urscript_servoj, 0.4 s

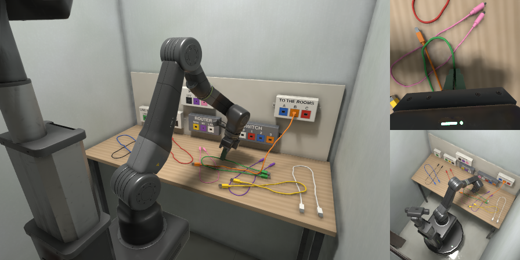R joints 15 37 87 18 61 -115, 505 -123 30, 0 29 -96, 100 1 0, 4. Torso joints 371. Base. Camera -345 -433 555, 81 43 -39, 46 -89 -2
servoj([0.2682, 0.6447, 1.5220, 0.3196, 1.0726, -2.0124])
rq_move(246)
set_torso([0.371])
set_base([0.000, 0.000, 0.0000])

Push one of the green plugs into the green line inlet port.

servoj([0.2001, 0.5297, 1.5216, 0.3078, 1.1701, -1.9260])
rq_move(254)
